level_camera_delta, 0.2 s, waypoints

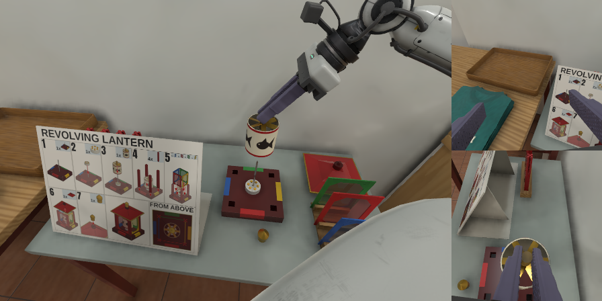R 92 263 396, -58 81 13, 21 0 98, 15. L -490 144 93, -27 53 80, 94 -4 35, 128. Base. Head -30 44. Camera 555, 0 69 72, 100 0 0

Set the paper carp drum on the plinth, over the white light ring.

R500500500500499500496 L500500500 B500500500 E501500
